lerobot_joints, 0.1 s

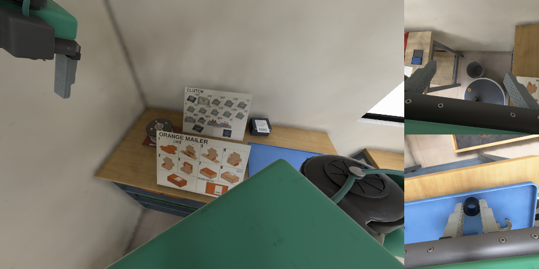R joints 76 133 -138 88 -69 34 70, -108 -747 25, -1 0 -100, -75 66 0, 25. L joints 150 15 -106 106 133 -115 -66, 378 99 619, 10 59 -80, 64 -66 -40, 110. Torso joints 808. Base. Head -30 49. Camera 119 -42 716, 57 -33 -75, -50 -87 0
{"right_j1.pos": 75.6, "right_j2.pos": 133.2, "right_j3.pos": -138.1, "right_j4.pos": 87.6, "right_j5.pos": -68.8, "right_j6.pos": 33.5, "right_j7.pos": 70.0, "right_grip.pos": 23, "left_j1.pos": 150.5, "left_j2.pos": 15.5, "left_j3.pos": -105.5, "left_j4.pos": 106.3, "left_j5.pos": 133.0, "left_j6.pos": -115.1, "left_j7.pos": -66.2, "left_grip.pos": 100, "t1.pos": 807.6, "forward.pos": 0.0, "left.pos": 0.0, "turn_left.pos": 0.0, "pan.pos": -29.8, "tilt.pos": 48.7}

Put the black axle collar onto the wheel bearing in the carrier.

{"right_j1.pos": 75.5, "right_j2.pos": 133.8, "right_j3.pos": -137.3, "right_j4.pos": 87.9, "right_j5.pos": -69.4, "right_j6.pos": 34.1, "right_j7.pos": 70.2, "right_grip.pos": 18, "left_j1.pos": 150.4, "left_j2.pos": 15.5, "left_j3.pos": -105.6, "left_j4.pos": 106.4, "left_j5.pos": 133.0, "left_j6.pos": -115.1, "left_j7.pos": -66.1, "left_grip.pos": 100, "t1.pos": 808.1, "forward.pos": 0.0, "left.pos": 0.0, "turn_left.pos": 0.0, "pan.pos": -29.7, "tilt.pos": 48.8}
